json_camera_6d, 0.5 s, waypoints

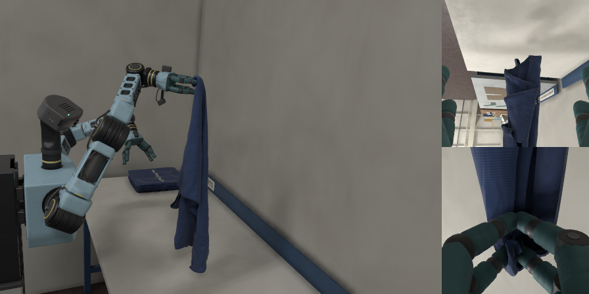R -95 -211 1366, 96 22 -18, 23 -25 94, 0, tips 19 -4 131, 19 5 132, -19 7 131, -19 -9 133. L -373 53 1780, 33 89 -30, 80 -10 59, 112, tips 19 66 131, 19 -66 131, -19 -67 131, -19 66 131. Base. Camera 1750, 9 -96 -27
{"right": {"position": [-0.095, -0.211, 1.366], "rotation": [-0.163, 0.942, 0.295, 0.230, -0.254, 0.939], "gripper": 0.000, "thumb": [0.019, -0.004, 0.131], "index": [0.019, 0.005, 0.132], "middle": [-0.019, 0.007, 0.131], "ring": [-0.019, -0.009, 0.133]}, "left": {"position": [-0.373, 0.053, 1.780], "rotation": [-0.501, 0.438, 0.746, 0.800, -0.096, 0.593], "gripper": 0.112, "thumb": [0.019, 0.066, 0.131], "index": [0.019, -0.066, 0.131], "middle": [-0.019, -0.067, 0.131], "ring": [-0.019, 0.066, 0.131]}, "base": [0.000, 0.000, 0.000]}

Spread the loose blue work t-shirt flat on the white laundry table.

{"right": {"position": [-0.095, -0.212, 1.366], "rotation": [-0.162, 0.942, 0.295, 0.231, -0.255, 0.939], "gripper": 0.000, "thumb": [0.019, 0.023, 0.114], "index": [0.019, -0.033, 0.101], "middle": [-0.019, -0.031, 0.102], "ring": [-0.019, 0.032, 0.102]}, "left": {"position": [-0.366, 0.052, 1.772], "rotation": [-0.491, 0.467, 0.736, 0.800, -0.094, 0.593], "gripper": 0.112, "thumb": [0.019, 0.064, 0.131], "index": [0.019, -0.063, 0.131], "middle": [-0.019, -0.064, 0.131], "ring": [-0.019, 0.063, 0.131]}, "base": [0.000, 0.000, 0.000]}
